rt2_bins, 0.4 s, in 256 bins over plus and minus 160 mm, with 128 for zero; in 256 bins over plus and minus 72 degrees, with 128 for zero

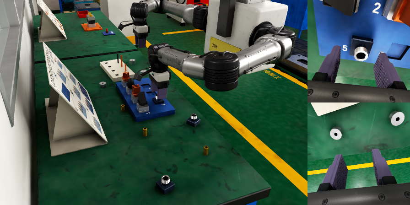R 320 -391 150, 0 0 -100, -14 -99 0, 46. L 433 6 73, 0 0 -100, -12 -99 0, 60. Base. Camera 951 906 630, -42 -76 -51, -88 48 0

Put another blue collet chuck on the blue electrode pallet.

0 128 128 128 128 128 128 131 104 203 144 128 128 152 93 128 128 128
